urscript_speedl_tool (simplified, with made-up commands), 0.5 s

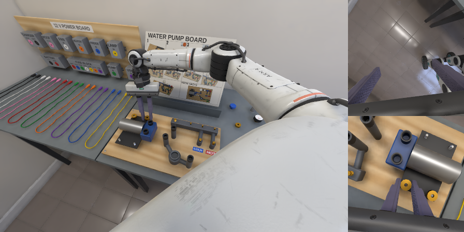R -129 453 385, 0 96 -28, -100 0 2, 26. L -502 241 -104, 0 100 0, 83 0 56, 128. Base. Head -34 49. Camera 510, 0 76 66, 100 0 0

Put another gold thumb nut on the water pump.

right: speedl(in_tool([-0.002, 0.001, 0.007, -0.01, 0.00, 0.00]), a=5)
right: rq_move(182)
left: speedl(in_tool([0.000, 0.000, 0.000, 0.00, 0.00, 0.00]), a=5)
left: rq_move(0)
set_base([0.000, 0.000, 0.000])
set_head([0.00, 0.00])
